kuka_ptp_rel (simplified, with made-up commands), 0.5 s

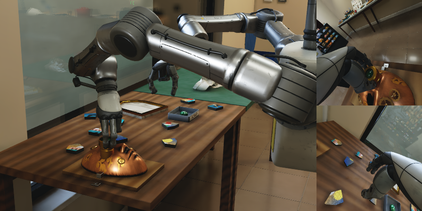R joints 72 89 -63 117 -109 67 -123, 564 -327 988, 0 0 -100, 100 -9 0, 57, tips 13 14 134, 26 87 135, 7 88 135, -11 43 71. L joints 109 16 -127 54 -44 98 -12, 614 32 913, 0 -1 -100, 63 -78 1, 40, tips 14 -22 134, 26 -78 135, 7 -78 135, -11 -46 60. Torso joints 647. Base. Camera 46 1139 1389, 33 -90 -28, -94 -35 2

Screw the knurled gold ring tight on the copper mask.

R: PTP_REL {A1 0.00, A2 -0.10, A3 -0.03, A4 -0.10, A5 -0.03, A6 0.01, A7 -0.03}
R: GRIP(57.6)
L: PTP_REL {A1 9.29, A2 4.42, A3 2.31, A4 24.90, A5 -27.67, A6 -21.96, A7 -31.04}
L: GRIP(25.1)
